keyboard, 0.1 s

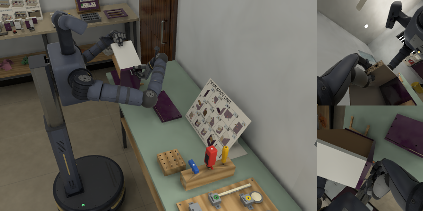R -152 961 1527, -99 16 0, 15 92 36, 12, tips 18 28 106, 18 65 108, 6 43 74, -10 40 65, -21 40 59. L -245 877 1715, 33 37 -87, -13 93 35, 9, tips 14 -33 124, 23 -57 125, 6 -57 125, -10 -43 56, -22 -42 51. Base. Camera 2086, 0 63 78, 100 -1 0

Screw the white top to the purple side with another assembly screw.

R> d7 r1 s1 ring 0 0 1 little 0 -1 1 L> x9 middle 0 -1 1
